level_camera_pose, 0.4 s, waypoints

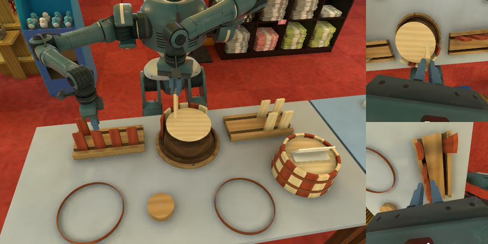R -310 674 667, 1 100 1, -20 0 98, 19. L -19 563 726, 0 100 1, -99 0 17, 10. Base. Camera 830, 1 70 71, 100 -1 0
R422668417501600501480500598019 L495641431500600501401500517010 B500500500

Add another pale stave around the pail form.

R420669416500600500484500599019 L478644424499600500402499482000
